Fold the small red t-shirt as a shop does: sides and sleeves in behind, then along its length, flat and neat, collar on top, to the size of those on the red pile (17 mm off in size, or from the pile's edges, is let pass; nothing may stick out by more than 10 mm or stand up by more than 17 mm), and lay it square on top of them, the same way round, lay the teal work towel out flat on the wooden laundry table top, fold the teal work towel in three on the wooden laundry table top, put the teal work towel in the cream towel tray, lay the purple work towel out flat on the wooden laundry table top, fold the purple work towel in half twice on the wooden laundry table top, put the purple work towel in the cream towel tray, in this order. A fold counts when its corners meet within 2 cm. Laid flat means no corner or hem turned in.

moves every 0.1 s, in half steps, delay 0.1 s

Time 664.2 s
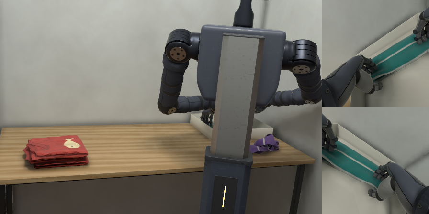C514 R624647757487599507469489595040t515519625i521574625m504575625r488575622l472577609e670577663 L580647743507599513531510405041t515481624i521425625m504425625r488425621l473423609e515602669

R502502494488500497500 L504504495489500495500
R504504495490500497500 L502504494490500497500
R501504496 L499504496494500498500
R501502498 L501502498
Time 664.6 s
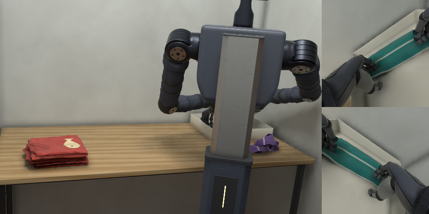C514 R624648756489599499469498595040t515519625i521574625m504575625r488575622l472577609e669576665 L580648742509599506531503405041t515481624i521425625m504425625r488425621l473423609e516602670

hold
hold
R500496500 L500496500
R501488498 L500488500m500501500
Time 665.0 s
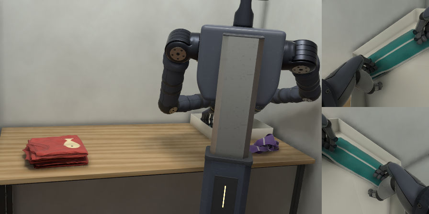C514 R624648756489599498469498595040t515519625i521574625m504575625r488575622l472577609e669575665 L580648741509599505531502405041t515481624i521425625m504425625r488425621l473423609e516602670

R501476498502500501500 L501476498502500501500
R504466495504500501500 L502466494504500501500e494496509
R503456490506500502500 L503456490506500502500
R506448485508500502500 L504450486508500502500
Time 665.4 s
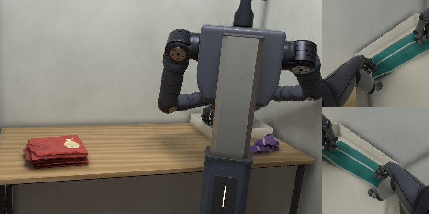C514 R625643755489599500469496595040t515519625i521574625m504575625r488575622l472577609e672574664 L581642741509599507531504405040t515481624i521425625m504426625r488425621l473423609e515602670

R505444481510500503500 L508444479509500505500
R507444475510500503500e544480475 L509444475509500505500
R500500500500500500500 L502512507498500499500
R498500499 L497536518
